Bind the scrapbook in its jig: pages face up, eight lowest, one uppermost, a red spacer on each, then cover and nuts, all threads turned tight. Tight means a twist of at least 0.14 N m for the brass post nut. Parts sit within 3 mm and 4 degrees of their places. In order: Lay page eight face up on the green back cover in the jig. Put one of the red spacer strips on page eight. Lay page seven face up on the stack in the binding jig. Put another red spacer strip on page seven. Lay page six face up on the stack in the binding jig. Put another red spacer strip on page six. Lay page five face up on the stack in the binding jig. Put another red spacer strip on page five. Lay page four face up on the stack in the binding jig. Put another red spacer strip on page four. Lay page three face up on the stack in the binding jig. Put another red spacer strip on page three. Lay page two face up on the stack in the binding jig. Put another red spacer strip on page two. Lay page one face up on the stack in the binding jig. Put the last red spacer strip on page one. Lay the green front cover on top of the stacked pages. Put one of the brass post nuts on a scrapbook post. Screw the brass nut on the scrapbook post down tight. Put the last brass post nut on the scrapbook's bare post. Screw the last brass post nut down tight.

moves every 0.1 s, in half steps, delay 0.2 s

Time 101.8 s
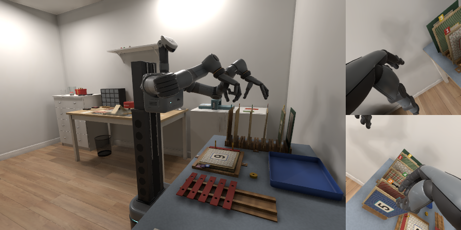C511 R577525483500600499589500454017t517530623i525563625m506563625r487540566e494503431 L627526523500600499411501546096t517513622i529394623m506393625r482393621e589526612

R497532499
R496534497t500503500i500496500m500497500
R497532499t500505500i499494500m500495500
R498530501i499494500m500495500
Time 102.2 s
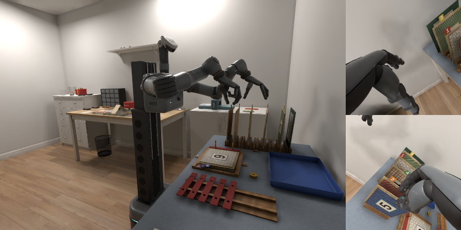C511 R577530483500600500589501455017t517530623i525563625m506563625r487540566e493506430 L627526523500600499411501546096t517513622i529394623m506393625r482393621e589526612

R497524504t500504500i499493500m500494500
R496518502t500504500i499493500m500494500
R496514502t500504500m500494499
R496508502t500504499i500496498m500498499
